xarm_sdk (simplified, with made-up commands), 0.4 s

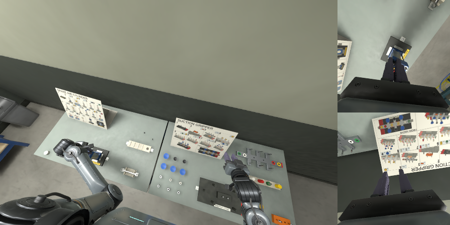R 363 -300 314, 71 0 -71, 0 100 -1, 30. L 172 571 171, 0 1 -100, -96 -26 0, 9. Base. Head 15 64. Camera 220 16 992, 42 11 -90, 26 -97 0
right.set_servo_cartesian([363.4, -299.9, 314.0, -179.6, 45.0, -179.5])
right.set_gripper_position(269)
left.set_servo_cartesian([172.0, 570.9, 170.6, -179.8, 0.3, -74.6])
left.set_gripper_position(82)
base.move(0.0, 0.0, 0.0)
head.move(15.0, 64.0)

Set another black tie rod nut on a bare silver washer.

right.set_servo_cartesian([363.2, -300.1, 314.1, -179.6, 44.9, -179.5])
left.set_servo_cartesian([170.1, 570.3, 169.6, -179.8, 0.0, -90.9])
left.set_gripper_position(0)
base.move(-0.2, 0.2, 0.0)
head.move(15.1, 64.0)
